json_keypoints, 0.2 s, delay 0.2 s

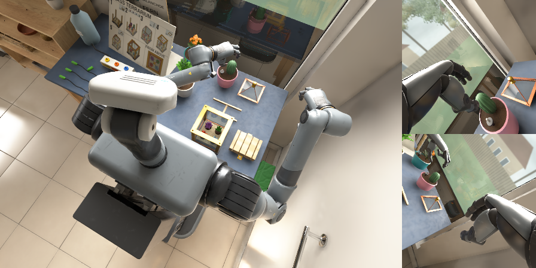R 543 -337 1173, 33 -7 -94, 80 56 24, 36, tips 16 20 123, 26 73 124, 6 74 124, -13 40 67. L 663 36 1083, 41 -15 -90, -78 46 -43, 54, tips 16 -12 123, 27 -82 124, 6 -82 125, -13 -40 66. Base. Camera -15 -147 1924, 31 14 -94, 47 -88 3
{"right": {"points": [503.5, -329.5, 1286.0, 520.8, -353.0, 1166.2, 565.6, -321.6, 1179.8], "thumb": [16.3, 20.5, 123.3], "index": [25.9, 73.1, 124.5], "middle": [5.6, 73.6, 124.3], "ring": [-13.1, 40.3, 66.5]}, "left": {"points": [614.6, 54.3, 1190.7, 634.8, 53.2, 1066.8, 692.0, 19.1, 1098.3], "thumb": [16.3, -11.8, 123.3], "index": [26.8, -81.9, 124.5], "middle": [5.6, -82.0, 124.6], "ring": [-13.1, -40.4, 66.4]}, "base": [0.0, 0.0, 0.000]}

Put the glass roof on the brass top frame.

{"right": {"points": [503.3, -329.6, 1286.8, 521.1, -354.0, 1167.2, 566.4, -323.5, 1181.0], "thumb": [16.4, 19.7, 123.3], "index": [26.4, 73.1, 124.5], "ring": [-13.2, 40.6, 66.1]}, "left": {"points": [653.3, -41.4, 1135.9, 669.3, -49.8, 1011.6, 720.7, -92.3, 1043.0], "thumb": [16.4, -11.8, 123.4], "index": [26.5, -82.3, 124.4], "ring": [-13.2, -40.4, 66.5]}}
